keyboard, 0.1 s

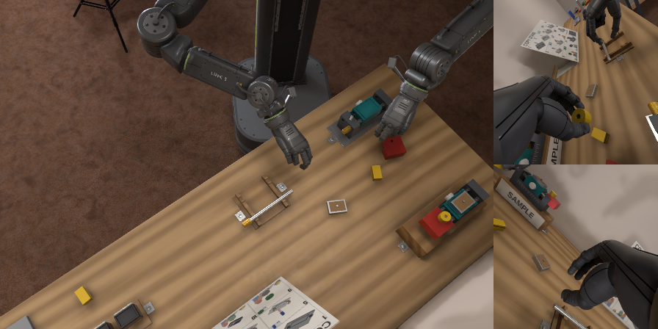R 137 1029 446, 17 94 -30, 57 -34 -74, 22, tips 13 22 104, 20 56 106, 5 57 105, -9 34 55, -18 33 50. L 350 996 511, -3 99 -11, 56 11 82, 17, tips 13 -24 105, 20 -55 105, 5 -54 105, -8 -36 47, -18 -35 43. Base. Camera 1955, 0 92 39, 100 0 0

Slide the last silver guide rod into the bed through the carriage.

R> a15 f2 s16 L> x15
